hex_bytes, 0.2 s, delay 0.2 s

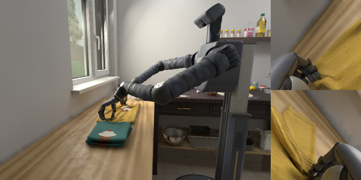R -105 339 1255, -1 98 21, -99 -4 13, 1, tips 14 37 125, 21 52 126, 1 52 127, -13 47 122, -28 49 110. L -169 331 896, -6 98 -20, 99 4 -13, 30, tips 15 -24 124, 21 -70 125, 4 -70 125, -13 -70 122, -28 -71 109. Base. Camera 1206, 0 17 99, 100 0 0

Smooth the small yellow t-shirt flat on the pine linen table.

800800800800800800FFF80080080080080080080080080080080080080080080080981681F800800800AE7800800800800800800800800800800800800800800800800800800
